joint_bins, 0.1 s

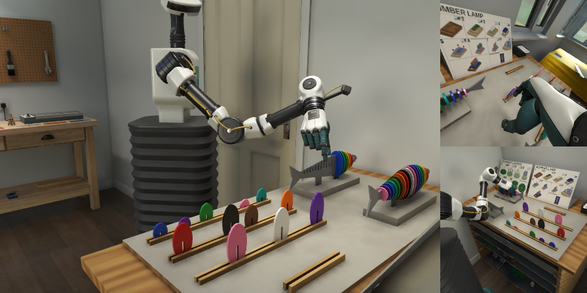R joints 42 14 75 -32 -106 91, 544 -454 193, 25 -10 -96, -28 -96 3, 39, tips 15 9 125, 15 83 125, 6 43 74, -10 40 66, -22 39 60. Torso joints 414. Base. Camera 351 -1474 439, -12 97 -22, 99 12 -1

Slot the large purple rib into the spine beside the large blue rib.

133 136 113 131 126 144 104 128 128 128 128 128 128 128 128 128 128 128 128 128 128 128 128 128 128 128
